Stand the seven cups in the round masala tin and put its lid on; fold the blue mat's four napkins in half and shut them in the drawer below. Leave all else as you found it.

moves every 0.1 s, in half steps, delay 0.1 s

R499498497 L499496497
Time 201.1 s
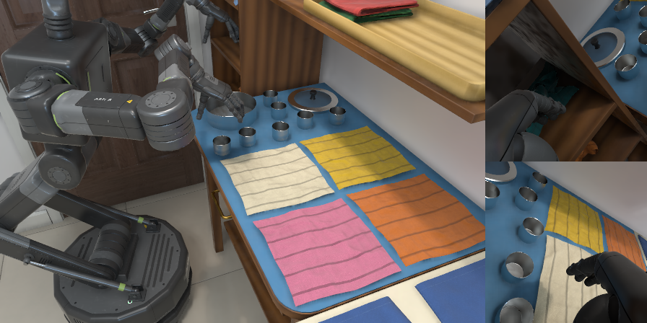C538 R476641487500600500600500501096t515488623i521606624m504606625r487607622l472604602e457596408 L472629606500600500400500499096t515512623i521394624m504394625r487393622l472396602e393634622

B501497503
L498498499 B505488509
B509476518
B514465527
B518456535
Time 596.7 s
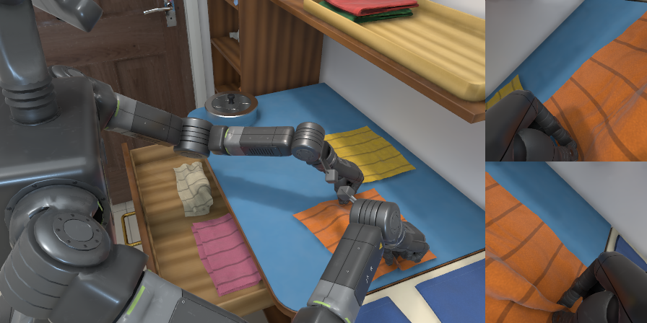C538 R575674385503600501589497545000t515538625i517551626m507545562r490543556l478541551e507635308 L558674432502600501402503480000t513459626i517450625m506455563r490457556l478458551e460639456

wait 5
L498496499t502490497i501508497r500500501
L498492499t501508501i499491502m500501504r500502504l501501503
L496484498t501529500i498473502m500502508r500503508l501503505
L496480500t502532500i497460500m500500507r500501505l501502507
L496478500t501530498i499469499m500500506r500500503
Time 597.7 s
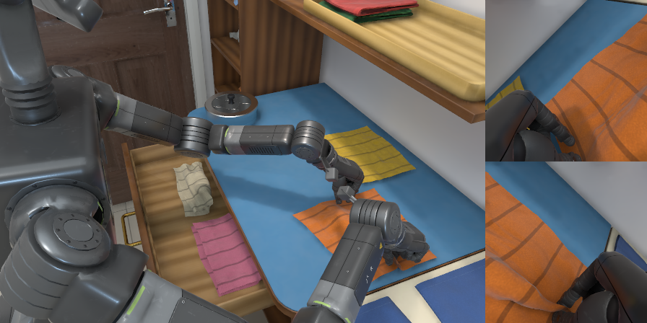C538 R575674385503600501589497545000t515538625i517551626m507545562r490543556l478541551e507635308 L558672432503600501402503480024t515481627i515427628m506457570r490459562l479461556e461639457

L494476499i500482498m500500505r500500502l500500504
L492478499r500500502l500500502
L491482501i500498499m500500502r500500502
L487486499r500500502
L486490498
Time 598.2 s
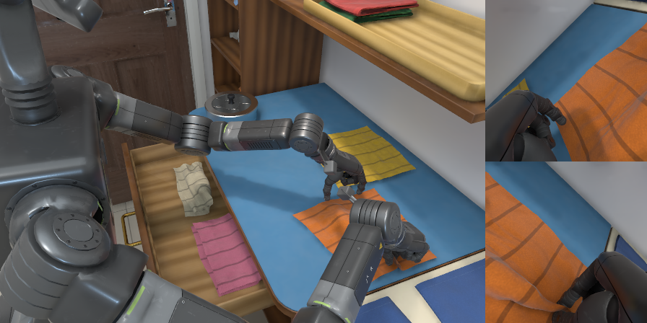C538 R575674385503600501589497545000t515538625i517551626m507545562r490543556l478541551e507635308 L556667432503600501402503480049t515497624i515410625m506457574r490459565l478461559e460638458

L485492496r500501501
L485492496
L485492496
L485492496
L485492496
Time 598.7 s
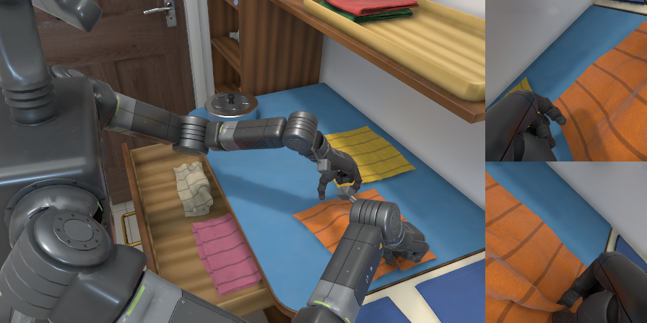C538 R575674385503600501589497545000t515538625i517551626m507545562r490543556l478541551e507635308 L552666430503600501402503480049t515497624i515410625m506457575r490460566l479461560e459640459

L484492497
L484492497499500502500
L486492496
L486492496
L486492496
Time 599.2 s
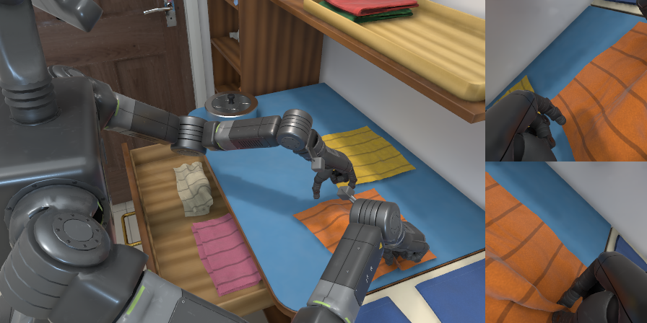C538 R575674385503600501589497545000t515538625i517551626m507545562r490543556l478541551e507635308 L549664429502600501402502480049t515497624i515410625m506457575r490460566l479461560e457640460

L488494497
L492496499
hold
L498496499
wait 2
L504504502
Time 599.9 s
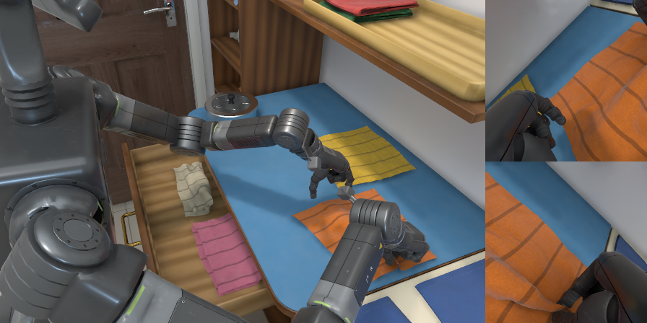C538 R575674385503600501589497545000t515538625i517551626m507545562r490543556l478541551e507635308 L547663429502600501402502480049t515497624i515410625m506457575r490460566l479461560e457641460

L512512503
L520522504
L527528507
L529530508
L525526507
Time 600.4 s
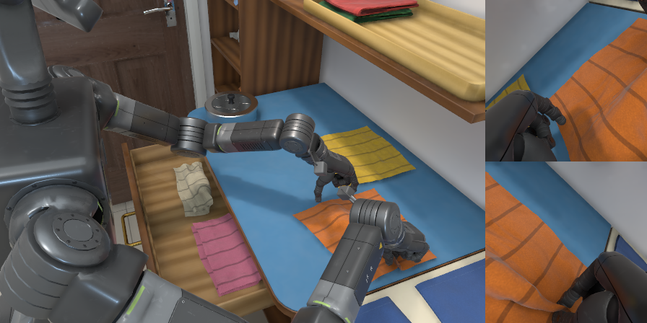C538 R575674385503600501589497545000t515538625i517551626m507545562r490543556l478541551e507635308 L553669430501600501402501480049t515497624i515410625m506457575r490460566l479461560e459640458

L514520504499500497500
L506514502
L501512503
L500508500
L497506501
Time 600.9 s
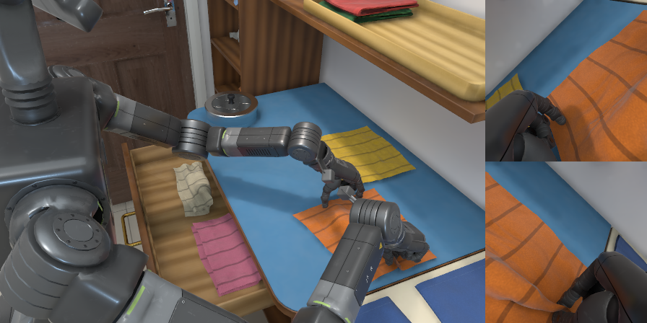C538 R575674385503600501589497545000t515537625i517551626m507545562r490543556l478541551e507635308 L556674431502600500402502480049t515497624i515410625m506457575r490460566l479461560e459641456

L497504501
hold
Lt500499500
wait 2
L499502502t500494500i500506500
L501502503t500489500i500512500
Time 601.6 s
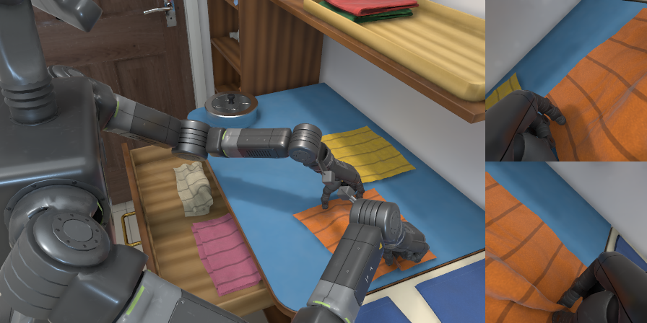C538 R575674384503600501589497545000t515537625i517551626m507545562r490543556l478541551e507635308 L556675431502600500402502480049t515498624i515411625m506457575r490460566l479461560e459641456

L503502503501500498500t500487500i500513500
L505502504t500499500i500512500
L506502502i500512500
L506502502i500512500
L503502503i501512500
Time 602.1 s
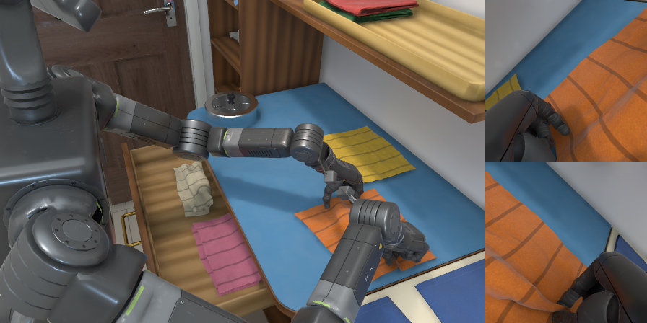C538 R575674384503600501589497545000t515537625i517551626m507545562r490543556l478541551e507635308 L558675431502600500402502480040t515498624i515429626m506457574r490460566l479461560e460640456

L503502503501500498500t500490501i501508499
L503502503501500498500t501473498i503521493m500500497r500499498l500500498
L501502503t503457493i506532485r500500497
L505502504t504454490i506530484m500500497r500500497l501500497
L507502505502500496500t503466488i504521489m500500497r500500497
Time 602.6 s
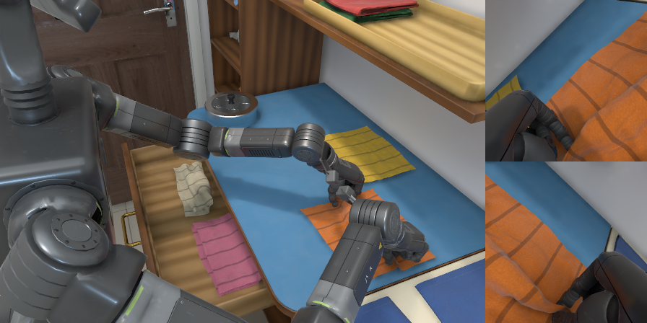C538 R575674384503600501589497545000t515537625i517551626m507545562r490543556l478541551e507635308 L559675432503600500402503480000t516470622i519457617m506457572r490460563l478461557e461640455

L505498504t502475490i503516493m500500497r500500497l501499498
L503498503t502473490i503517492m500500497r500500497l501499498
L503500503t503471488i504519490m500500497r500500497l500500498
L503502503499500497500t503468486i504521488m500500497l500500498
L503502503t503470488i504519490m500500497r500499497l500500498
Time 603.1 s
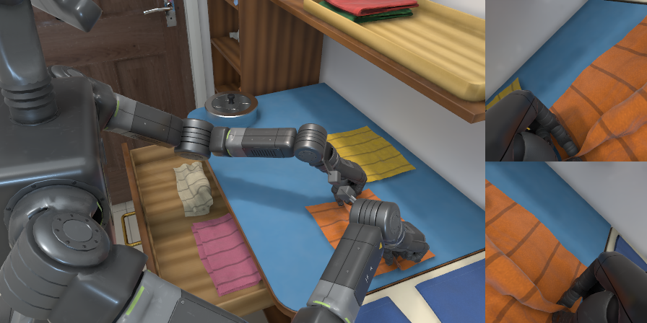C538 R575674384503600501589497545000t515537625i517551626m507545562r490543556l478541551e507635308 L561675432505600501402505480000t516473624i519460619m506457567r490460559l479460554e461639455

L502502505501500498500t502474491i503515494m500500497l500499498
L504502506t501479494i501509497r500499498l500499498
L504504506502498496500t501482496i501505499m500499498r500499498
L504504506t501482497i500501500l500499499
L502506505501500498500t501485498i500499501m500499499r500499499l500499499
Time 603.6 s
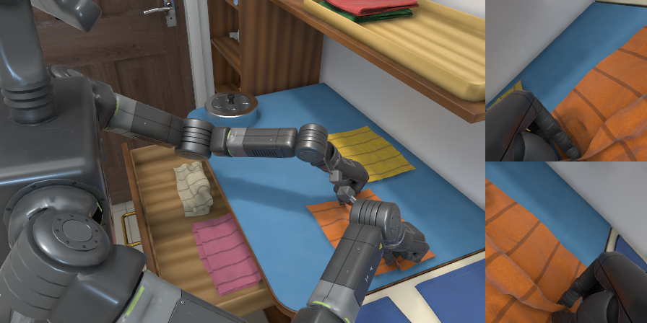C538 R575674384503600501589497545000t515537625i517551626m507545562r490543556l478541551e507635308 L562674433507600501402507480001t515475625i519462621m506456563r490458556l478459551e462639454

L502506505t501487498i499497501m500499500r500499500
L502506505501500498500t501489498i499496502m500500502r500499502l501501501
Lt501490498m500500503r500500503l501501503
Lt501491498i499495502m500501504r500501504l501501503
Lm500501504r500501503l500501503
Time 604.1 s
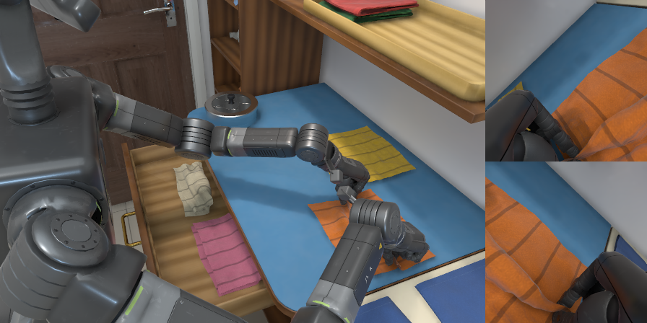C538 R575674384503600501589497545000t515537625i517551626m507545562r490543556l478541551e507635308 L563674433507600501402507480002t515474625i518458622m506456566r490458559l479459553e462639454

Lt500493499i499497502m500501504r500501503l500501503
L499506502i499497501m500500503r500501503
Lm500500503l501501502
Li500498501r500500502
Lt501491498i500502499l500500501
L501506503t501487497i501506497m500500499r499500499l500499499
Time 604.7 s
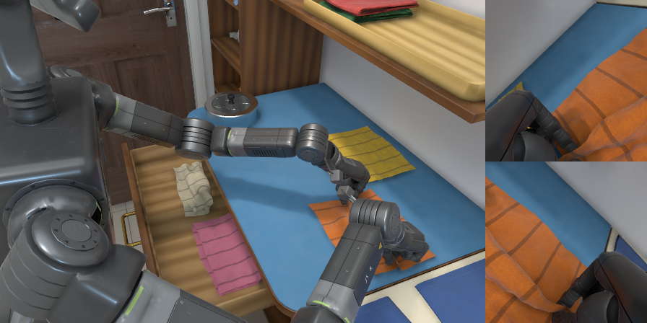C538 R575674384503600501589497545000t515537625i517551626m507545562r490543556l478541551e507635308 L563674433507600501402507480003t515473625i518454624m506457571r491459563l479461557e462639454

L503506503t501487497i501507497m500500497r499500497l500500498
L505504504l501499498
L503502503m500500497r500500497l501499498
Lm500500497r500499497l501499498
Lm500500497l500500498
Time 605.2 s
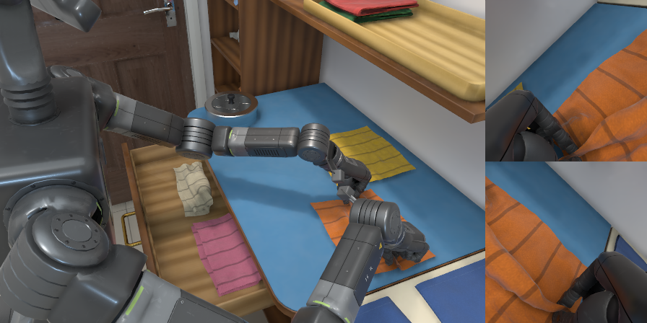C538 R575674384503600501589497545000t515537625i517551626m507545562r490543556l478541551e507635308 L564674433507600501402507480000t515471625i518457623m506457568r490459560l479460554e462638454

Lm500500497r500499497l500500498
Lm500500497l500500498
Lm500499498r500499498l500499498
hold
Lm500499499r500499499
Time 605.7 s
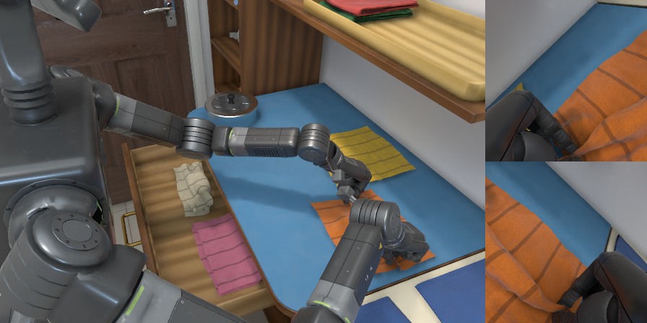C538 R575674384503600501589497545000t515537625i517551626m507545562r490543556l478541551e507635308 L564674433508600501402508480000t515471625i518457623m506455563r490457556l478458551e462638454

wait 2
R497494501 L499500502
R497490501 L497494501
R500484500 L495488502
R498478499 L495480502t501489497e502492512
R497474501 L494474499
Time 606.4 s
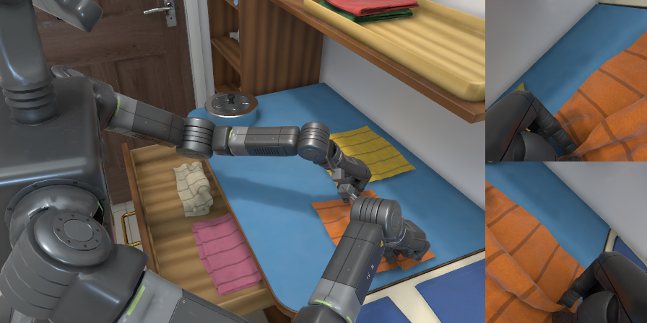C538 R575672384503600501589497545000t515537625i517551626m507545562r490543556l478541551e508635308 L564673434508600501402508480000t515470625i518456623m506455563r490457556l478458551e462638455

R497472501 L494470499
R496468498 L492470499
R494464498 L488466497
R492458499 L486462496
R490456498 L484458497
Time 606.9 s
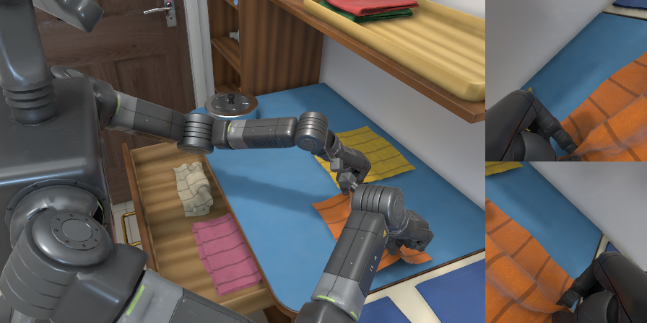C538 R574663384503600501589497545000t515537625i517551626m507545562r490543556l478541551e509632307 L562664433508600502402508480000t515470625i518456623m506455563r490457556l478458551e463636457

R490454498 L482456497
R488454497 L480456496
R485456496 L479456493
R477456492501500498500 L475458492
R469456491 L467460490
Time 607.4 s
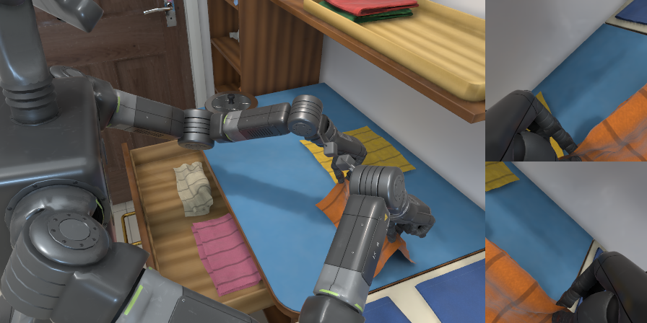C538 R570651383503600502589496545000t515537625i517551626m507545562r490543556l478541551e511629305 L556653432508600501402508480000t515470625i518456623m506455563r490457556l478458551e462634460

R463456489501500498500 L462460488
R463458489502500496500 L462462488
R468464488e500488480 L465466490
R477474492501500498500 L475474493501500503500
R485484496 L485484496
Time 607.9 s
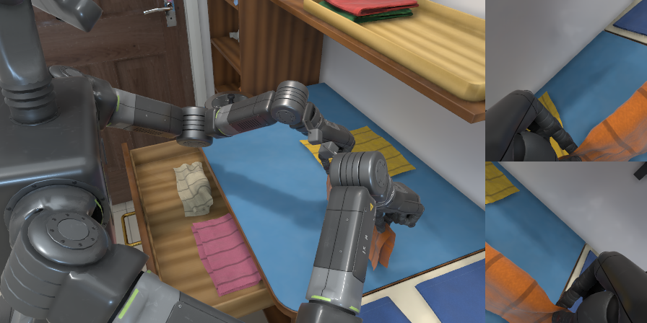C538 R562642380506600503589493545000t515537625i517551626m507545562r490543556l478541551e511626300 L548644429508600502402508480000t515470625i518456623m506455563r490457556l478458551e461634462

R492494499
hold
L497498501
hold
hold
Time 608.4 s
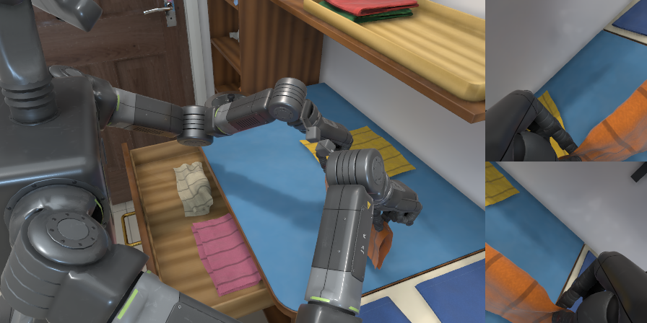C538 R562641380506600503589493545000t515537625i517551626m507545562r490543556l478541551e511626300 L547643429507600502402507480000t515470625i518456623m506455563r490457556l478458551e462634462

hold
hold
hold
R497496501
hold
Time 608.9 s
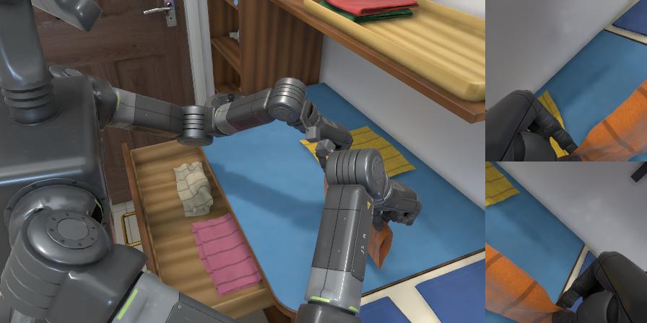C538 R562641380506600503589493545000t515537625i517551626m507545562r490543556l478541551e511626300 L547643429507600502402507480000t515470625i518456623m506455563r490457556l478458551e461634462

hold
R497498501
hold
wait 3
B498501500
B491502500
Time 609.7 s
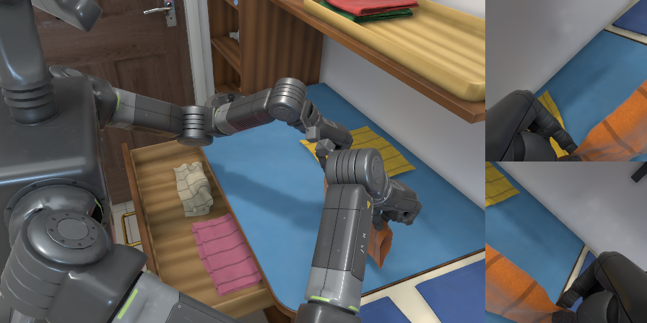C538 R562641380506600503589493545000t515537625i517551626m507545562r490543556l478541551e510626300 L547643429507600502402507480000t515470625i518456623m506455563r490457556l478458551e461634462

L496496500 B480505500
B469508500
B459511500
B451513499
B445514499
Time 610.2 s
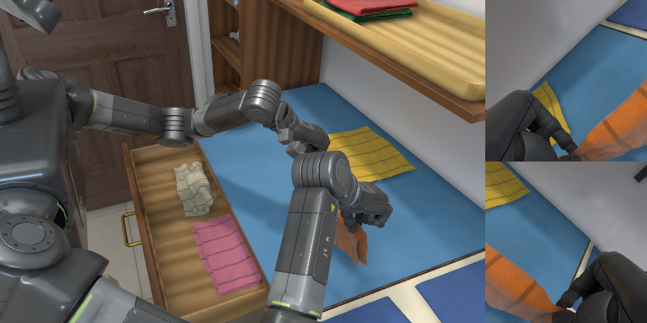C538 R542641378506600503589493545000t515537625i517551626m507545562r490543556l478541551e492626298 L528643427507600502402507480000t515470625i518456623m506455563r490457556l478458551e442634461

B440515499
B438516500
B438516500
B438516500
B442515499
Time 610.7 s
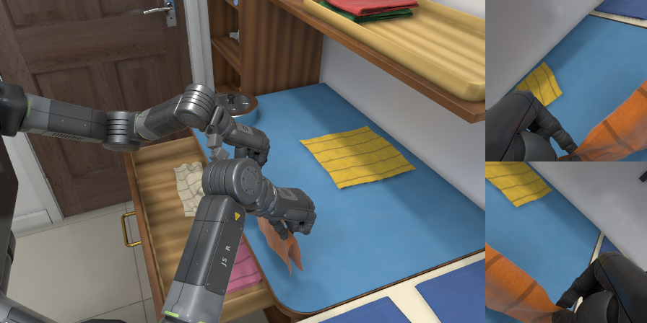C538 R508641375506600503589493545000t515537625i517551626m507545562r490543556l478541551e457626295 L493643424507600502402507480000t515470625i518456623m506455563r490457556l478458551e408634457

B447514499
B454512500
B463510500
B473507500
B484504500
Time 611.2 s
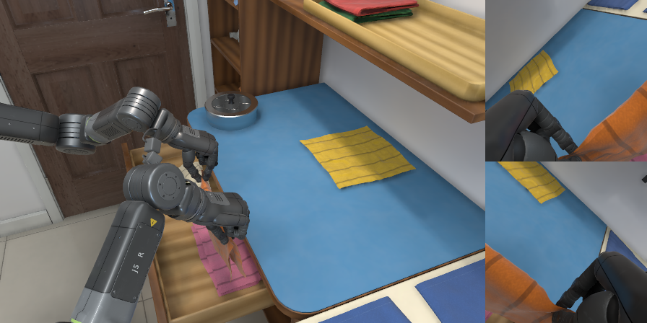C538 R483640373506600503589493544000t515537625i517551626m507545562r490543556l478541551e433626293 L469643421507600502402508480000t515470625i518456623m506455563r490457556l478458551e384634455

B494501500
hold
hold
hold
hold
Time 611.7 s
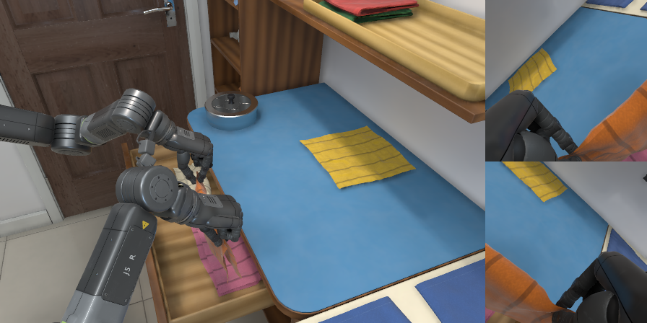C538 R483641373506600503589494544000t515537625i517551626m507545562r490543556l478541551e431626293 L469644421507600502402507480000t515470625i518456623m506455563r490457556l478458551e383634455

hold
hold
hold
hold
hold
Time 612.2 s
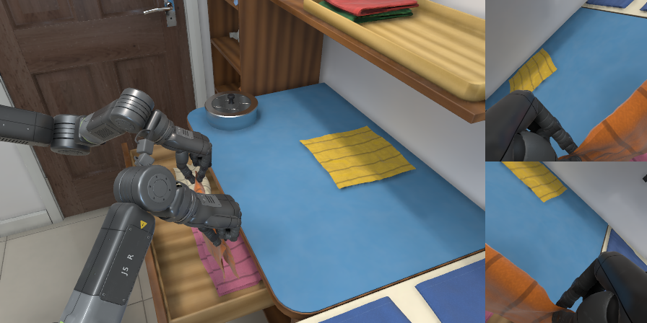C538 R483641373506600503589493544000t515537625i517551626m507545562r490543556l478541551e431626293 L468643421507600502402507480000t515470625i518456623m506455563r490457556l478458551e383634455

hold
hold
hold
hold
R490502502 L489502504
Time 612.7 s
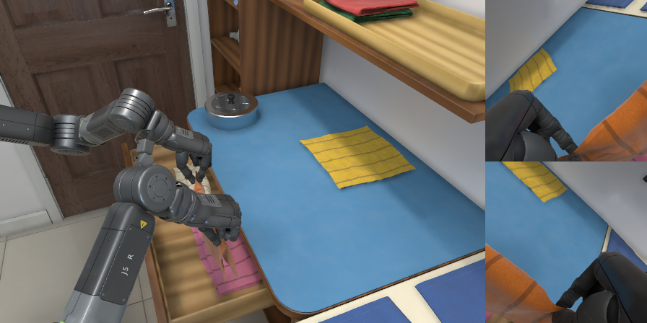C538 R482641373506600503589493544000t515537625i517551626m507545562r490543556l478541551e431626293 L468643421507600502402507480000t515470625i518456623m506455563r490457556l478458551e383634455

R482506507 L482506507
R467514512 L467514512499500502500
R456520516499500502500 L455518518
R447524521 L447522521499500502500
R445524522499500502500 L445524522499500502500
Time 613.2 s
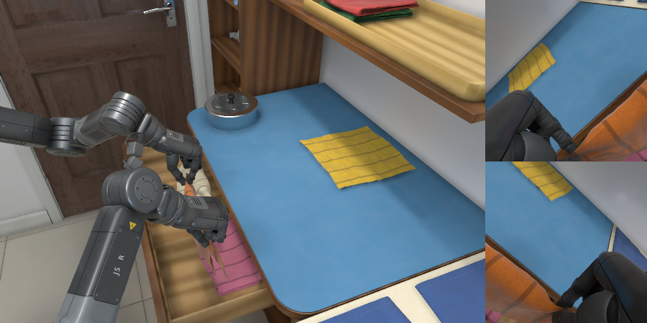C538 R473646376505600503589494544000t515537625i517551626m507545562r490543556l478541551e429630294 L459648425506600502402506480000t515470625i518456623m506455563r490457556l478458551e375639460

R445526522 L446526520
R446526520497500501500 L446526520499500502500
R446526518 L448524519498500504500
R451524518499500502500 L452522516
R463516515 L462516512
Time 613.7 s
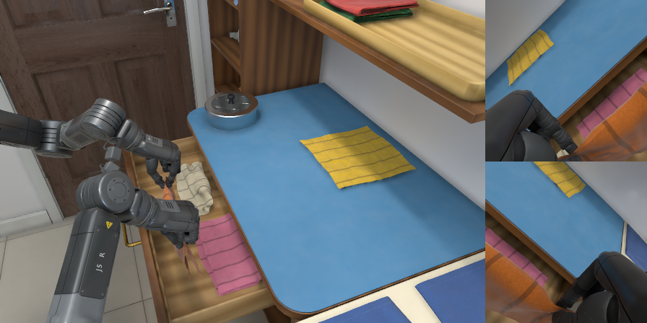C538 R459653382504600502589496544000t515537625i517551626m507545562r490543556l478541551e426636297 L445655430504600501402504480000t515470625i518456623m506455563r490457556l478458551e362644466

R477508508499500502500 L477508508
R490504502 L489502504
hold
R498498499
hold
